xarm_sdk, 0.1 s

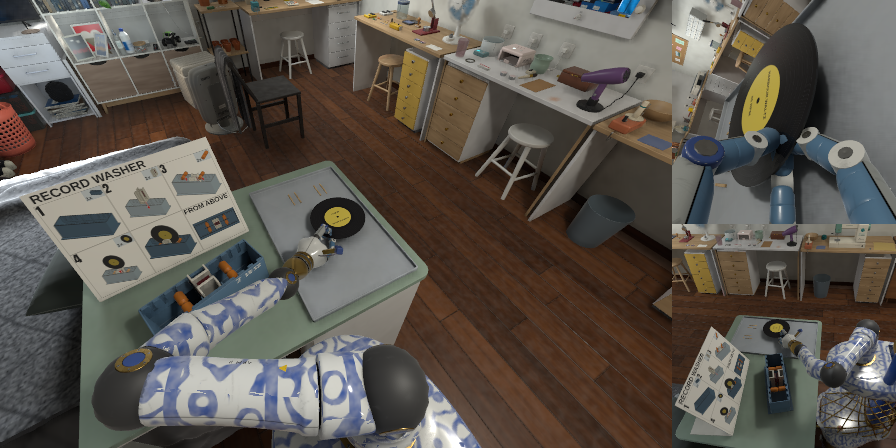R 507 -136 29, 56 -76 -34, -21 27 -94, 0, tips 0 -12 145, 5 1 145, -5 1 145. Base. Camera 9 113 705, 58 -32 -75, -49 -87 0
arm.set_servo_cartesian([507.1, -136.0, 28.8, -109.8, -0.5, -143.4])
arm.set_gripper_position(0)
arm.move_thumb(0.0, -12.0, 144.8)
arm.move_index(5.2, 1.4, 145.0)
arm.move_middle(-5.2, 1.3, 145.2)
base.move(0.0, 0.0, 0.0)

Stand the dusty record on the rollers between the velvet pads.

arm.set_servo_cartesian([507.1, -135.8, 44.2, -109.9, -0.5, -143.4])
arm.set_gripper_position(167)
arm.move_thumb(0.0, 11.5, 129.5)
arm.move_index(-23.8, -13.5, 117.8)
arm.move_middle(23.8, -13.7, 117.9)
base.move(0.0, -0.2, 0.0)
